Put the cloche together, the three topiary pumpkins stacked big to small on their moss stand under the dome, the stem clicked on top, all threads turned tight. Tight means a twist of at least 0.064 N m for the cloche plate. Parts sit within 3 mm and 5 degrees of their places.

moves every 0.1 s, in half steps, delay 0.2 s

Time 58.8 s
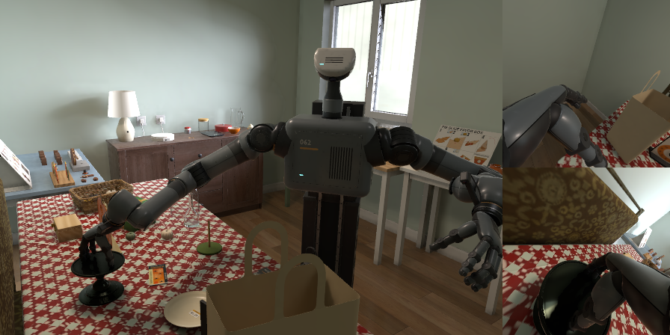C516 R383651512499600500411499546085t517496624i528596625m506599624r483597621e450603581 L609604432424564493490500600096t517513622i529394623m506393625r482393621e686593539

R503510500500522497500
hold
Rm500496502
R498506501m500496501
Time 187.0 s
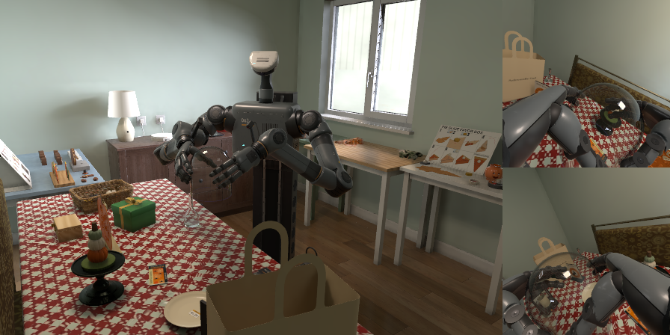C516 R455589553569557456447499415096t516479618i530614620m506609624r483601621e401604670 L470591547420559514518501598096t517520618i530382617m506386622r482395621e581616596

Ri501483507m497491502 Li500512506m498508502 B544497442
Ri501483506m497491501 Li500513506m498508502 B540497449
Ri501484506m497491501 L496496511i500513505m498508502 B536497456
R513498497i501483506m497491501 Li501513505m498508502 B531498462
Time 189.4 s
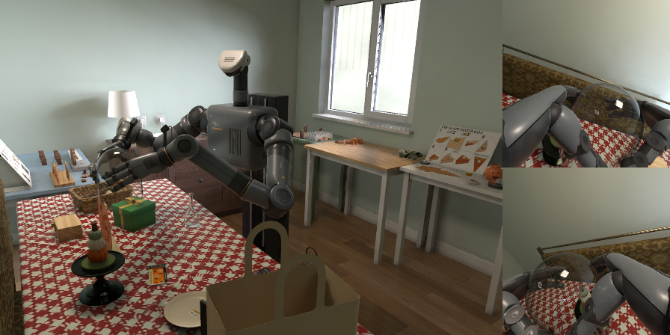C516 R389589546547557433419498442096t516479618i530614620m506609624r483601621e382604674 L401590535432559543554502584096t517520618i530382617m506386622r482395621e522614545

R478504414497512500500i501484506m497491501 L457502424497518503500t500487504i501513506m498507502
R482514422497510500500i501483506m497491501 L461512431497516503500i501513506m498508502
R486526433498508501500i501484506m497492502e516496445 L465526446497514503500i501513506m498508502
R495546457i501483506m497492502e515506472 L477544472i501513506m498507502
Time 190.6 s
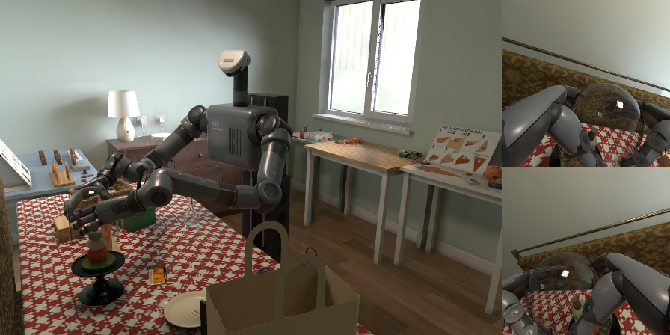C516 R379615520536556425411497455096t516479618i530614620m506609624r483601621e391612655 L389615506438559552566503575096t516521618i530382617m506386622r482395621e512609542

R511540494i502483507m497491502 L495536512i501512505m499507502
R511522494i502483507m497491502 L495518512i501512505m499507502
Ri502482506m497492501 Li501512505m499507502
Ri502483506m497492501 L493498511i501512505m499507502
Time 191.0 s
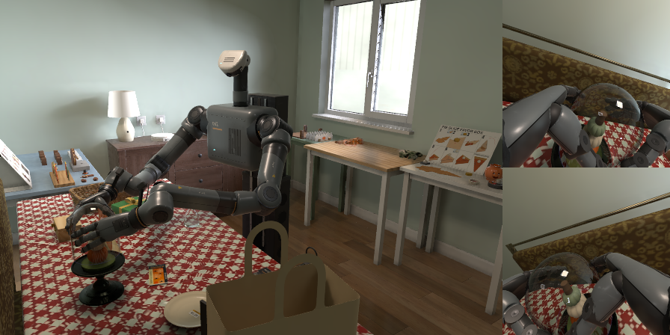C516 R379626520536556425411497455096t516479618i530615619m506609624r483601621e395617655 L389627506439559552567503575096t516521618i530382617m506386622r482395621e512612545

Ri502482507m497492501 Li501512505m499507502
R511502494t501509503i502484506m497495501 L493500511i501512505m499507501
R512512493t501505501i501487505m498498500e496494495 L495510509500502503500i501512505m499507501
R512522493501494502500t501505502i501488505m498497501 L498520510i501512505m499507501
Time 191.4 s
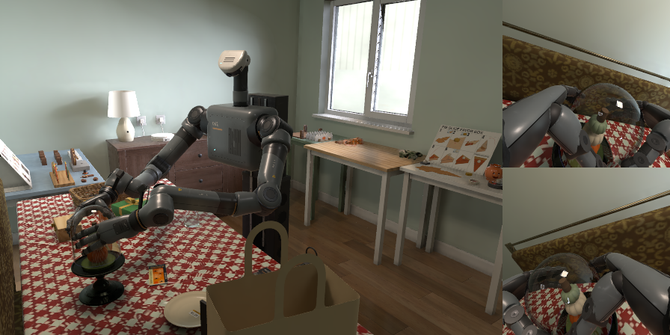C516 R379627520536556425411496455096t516478617i530615619m506608624r483601621e396617656 L389628506439559552567503575096t516521618i530382617m506386622r482395621e512612545

R512522493i501487505m498498500 L495520509500502503500i501512505m498507502
R512516493i501488505m498498501 L495512509i501512505m498507502
R512510493i501489504m498498500 L495508509i501512505m498507502
R513508494i501489504m498498500 L493506511i501512505m498507502
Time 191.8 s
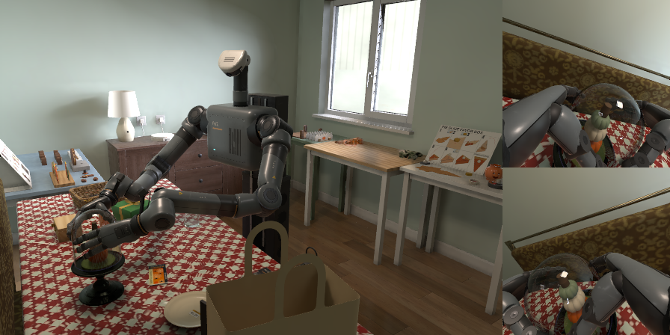C516 R379631520536556425411496454096t516477617i530614620m506608625r483601621e396617656 L389632506438558552566504575096t516521618i530383617m506387622r482395621e513614546

R511508494i501489504m498498500 L493506511t502487504i501512505m498507502
R511508494i501488505m498498501 L493504511i501512505m498507502
Ri501489505m498498501 Li501512505m498507501
Ri501489504m498498500 Li501512505m498507501
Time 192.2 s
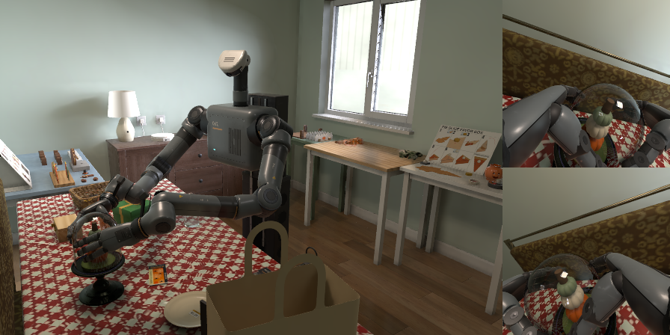C516 R379633520536556426411496454096t516477617i530614620m506608624r483601621e397618656 L390634506437558552566504575096t516521618i530383617m506386622r482395621e513614547

Ri501490504m498498500 Li501512505m498507501
Rt502507502i501488504m498497500 Li501512505m498507502
Ri501489504m498497500 Li501512505m498507502
R509498492i501488505m498497501 L492496509i501512505m498507502
R508496491i501489505m498496501 L491494508t501487504i501512505m498507502
Ri501488505m498496501 Li501512505m498507502
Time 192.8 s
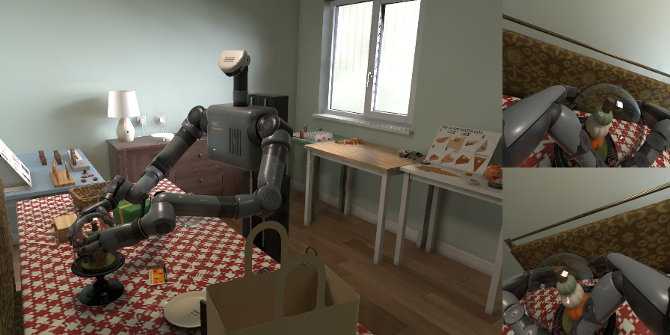C516 R379634520536556426411496454096t516478617i530613620m506609624r483601621e397618656 L390635506438558552566504575096t517521618i530382617m506386622r482395621e513614547

Ri501488505m498496501 Li501512505m498507502
R511502494i501488505m498497501 L493498511i501512505m498507501
R511504494i501488505m498497501 L493500511i501512505m498507501
Ri501488505m498497501 Li501512505m498507501
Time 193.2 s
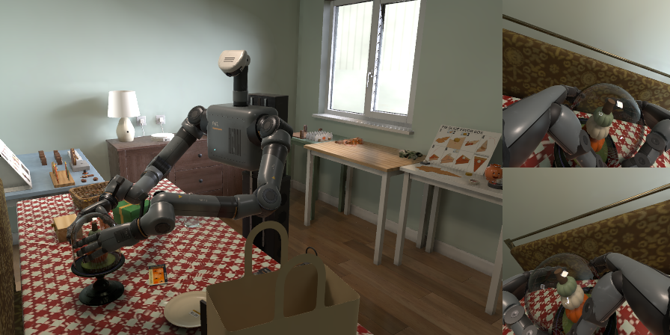C516 R379633519536556426411496454096t516478617i530615620m506609624r483601621e397618655 L389634506437558552566504575096t517521618i530382617m506386622r482395621e512614546

Ri501488505m498497501 Li501512505m498507502
Ri501488505m498497501 Li501512505m498507502
Ri501488505m498497501 Li501512505m498507502
Rt501504502i501492504m499498501 Lt500491503i500508504m499505501r500503501
Rt500501501i500498501m500499500 L495498509t500497501i500502501m500501500r500501500
R509500495t500499500i500501500m500501500r500501500 L496498508t500501500i500499500m500499500r500499500
Rt500499500i500501499m500502499r500502500 Lt500502499i500499499m500499499r500499500
R507502499t500498499i500501499m500502499r500503500 L498498504t500502499i500499499m500499499r500498500
R505500503t500497499i500503498m500503498r500503500 L501500502t500502499i500499499m500498498r500498499
R501500507t501494496i501507494m500508494r499508497 L506500495t501506497i500496496m500493494r500496497
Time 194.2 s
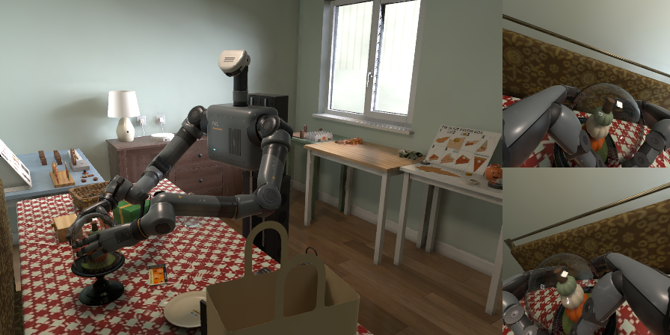C516 R379634519536556426411496454096t516476616i530617619m506610624r482602621e397618655 L389635506438558552566504575096t516523617i531379616m506384621r482393621e512614547

R496500514t501489490i501511489m500513490r498518490 L512498490t501510492i501492492m500489491r498482487
R491500520t501490491i502515485m500514489r498521487 L517498486t501513488i501491491m500490491r498479485
R491500523i501510490m500510491 L520500483t500510491m500490492
R488498526i501504496m500509492r499508493 L522498482i500497497m500494495r499491493
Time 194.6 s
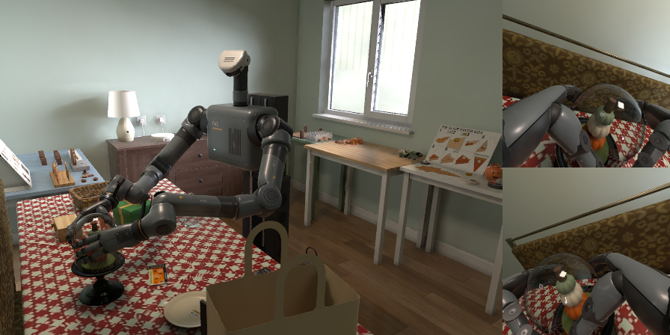C516 R379634521537556426412496453096t516469612i531621615m506618619r482611618e396618657 L391635505438558553567504574096t517528615i531376612m506378616r481388617e513614546

R484486531m500505495r499506494 L526486478t500502499
R479472541i500499501 L534470472
R474458553 L546456462
R470448564e462468563 L557448455t500501499
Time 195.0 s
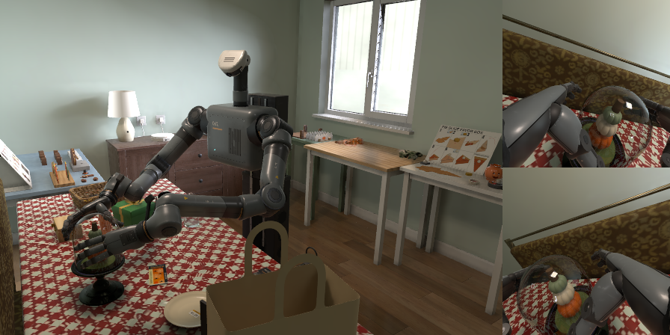C516 R376632527537556426412496453096t516463607i532630605m506630608r480627606e394618663 L396633501438558553567504574096t517537607i532370606m506369608r480370605e516613545

R468450568e461462566 L558448454
R470452561e469462560 L552452456e530474480
R477462548 L540462467
R484474531 L526474478
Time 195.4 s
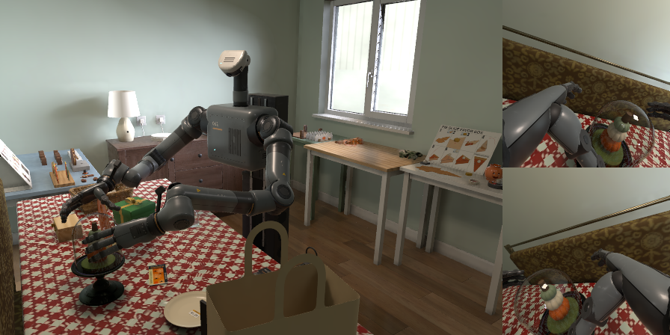C516 R370623540537557426412496453096t517464607i532630606m506631607r480630604e387612676 L407623492438558552567504574096t517537607i532370606m506369608r480369604e523609541

R492488515 L514488488
hold
hold
hold
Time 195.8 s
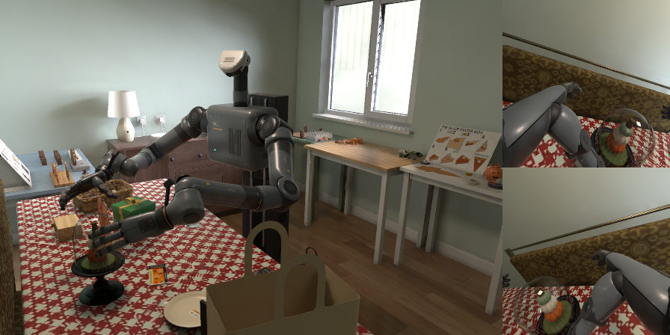C516 R366617547537557426412496453096t517464607i532630606m506631607r480630604e384607683 L413617487438558553567504574096t517537606i532370606m506369607r480369604e526606539

hold
L491516508500492500500
L480534517500484500500
L471552527500478500500
L463562531500474500500
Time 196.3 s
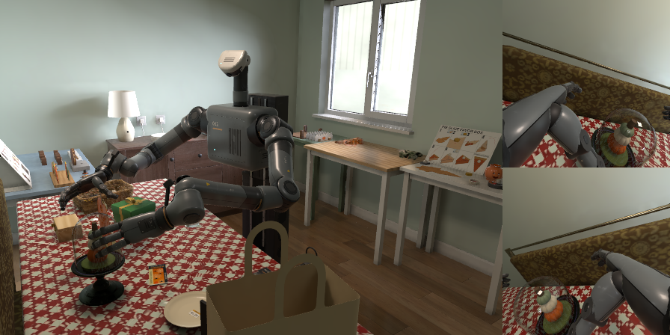C516 R366617547537557426412496453096t517464607i532630606m506631607r480630604e384607683 L412618487437558551565504576096t517537606i532370606m506369607r480369604e526607539

L461568535500472500500
L458568537501470502500
L463560534500472503500
L469552528498478501500
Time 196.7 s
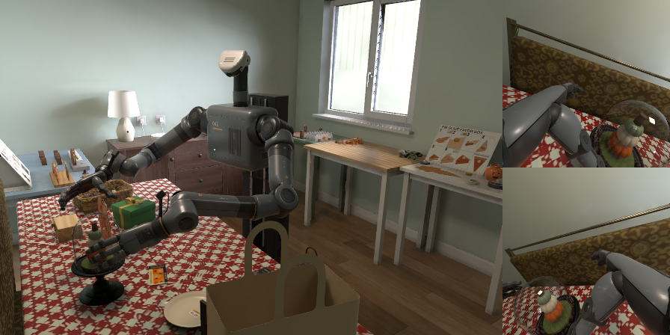C516 R366617547537557426412496453096t517464607i532630606m506631607r480630604e384607683 L405631493429558539550504586096t517537606i532370606m506369607r480369604e525616547

L474536516500486500500
L480524507500492500500
L483516498
L485512497
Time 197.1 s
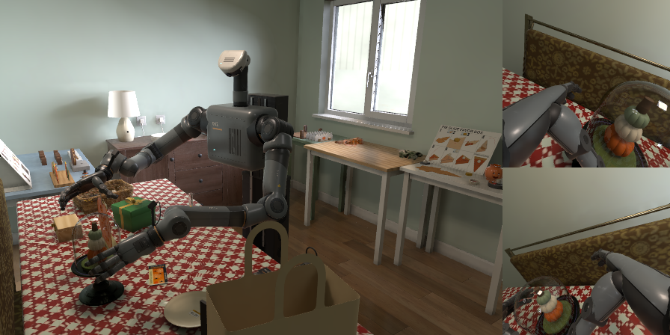C516 R366617547537557426412496453096t517464607i532630606m506631607r480630604e384607683 L398642498423558527536505593096t517537606i532370606m506369607r480369604e518625559

L489504499
L493500498
L496500498
L494500499
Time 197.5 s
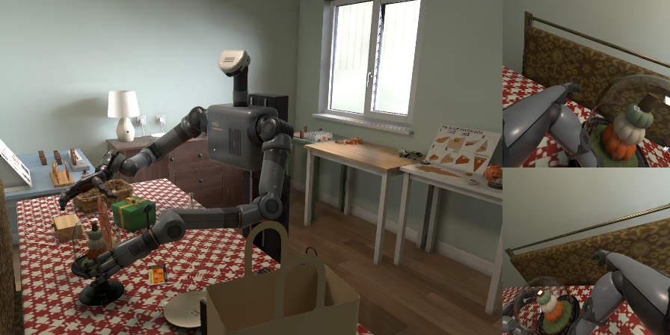C516 R366617547537557426412496453096t517464607i532630606m506631607r480630604e384607683 L394645498422558525534505594096t517537606i532370606m506369607r480369604e514626560

hold
hold
L500500500
hold
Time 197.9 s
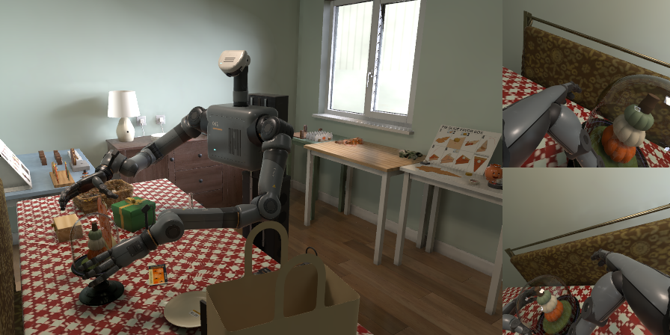C516 R366617547537557426412496453096t517464607i532630606m506631607r480630604e384607683 L393645497422558525534505594096t517537606i532370606m506369607r480369604e513625559

L503500500
L514498501
L527492504
L535482505
L541472505
L549458506
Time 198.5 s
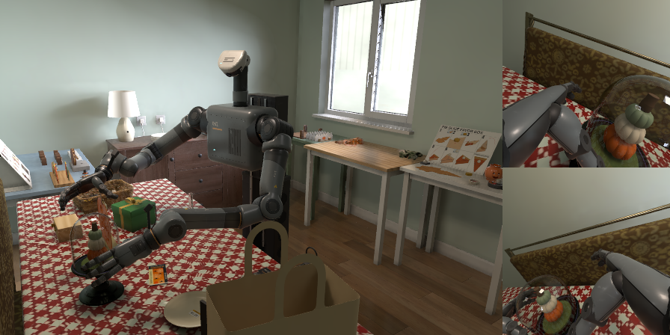C516 R366617547537557426412496453096t517464607i532630606m506631607r480630604e384607683 L396644498422558525534505594096t517537606i532370606m506369607r480369604e516626560

L559444505
L563440507
L560442507
L546456506
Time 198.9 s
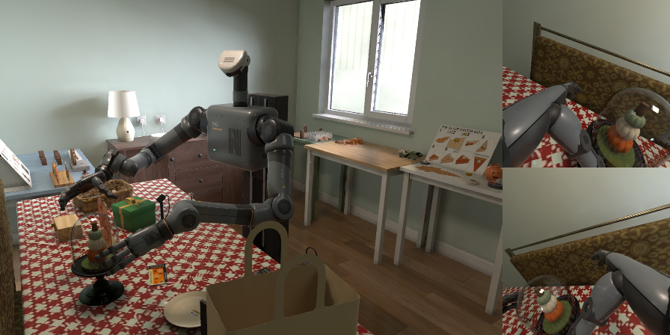C516 R366617547537557426412496453096t517464607i532630606m506631607r480630604e384607683 L407635499422558525534505594096t517537606i532370606m506369607r480369604e526627560

L532470504
L517484502
hold
hold
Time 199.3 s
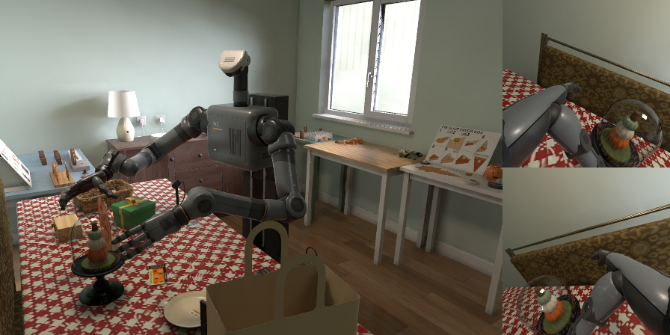C516 R366617547537557426412496453096t517464607i532630606m506631607r480630604e384607683 L417625501422558525534505594096t517537606i532370606m506369607r480369604e536625560

hold
hold
hold
hold
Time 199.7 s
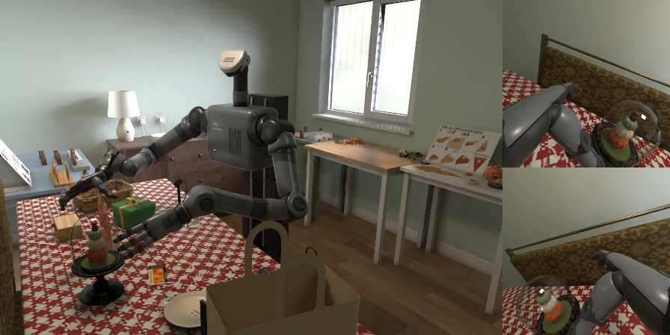C516 R366617547537557426412496453096t517464607i532630606m506631607r480630604e384607683 L418625501422558525534505594096t517537606i532370606m506369607r480369604e536625559

hold
hold
hold
hold
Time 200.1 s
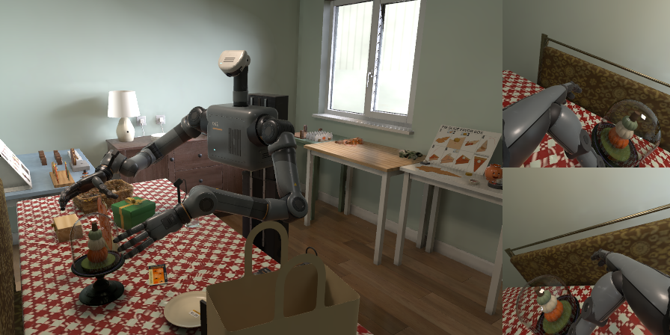C516 R366617547537557426412496453096t517464607i532630606m506631607r480630604e384607683 L418625501422558525534505594096t517537606i532370606m506369607r480369604e536625559

done
